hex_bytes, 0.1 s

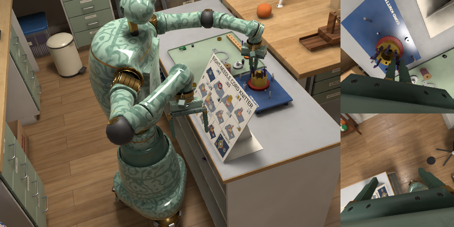R -46 958 930, 4 91 -41, -99 -1 -14, 110. L 276 1096 1468, 1 100 2, -89 0 45, 11. Base. Camera 1241, -8 68 73, 99 12 0

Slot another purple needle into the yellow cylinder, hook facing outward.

8008008008008008000007F87FF8007FE80A7FFCF9800800800
